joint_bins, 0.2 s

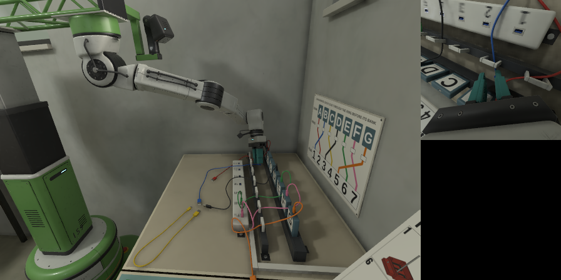R joints -5 74 -115 59 77 -84 48, 887 200 53, 2 -43 -90, -40 83 -40, 22. Torso joints 504. Base. Camera 752 -680 514, -10 93 -36, 99 9 -6

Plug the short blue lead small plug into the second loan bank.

122 125 129 120 128 129 126 59 128 128 128 128
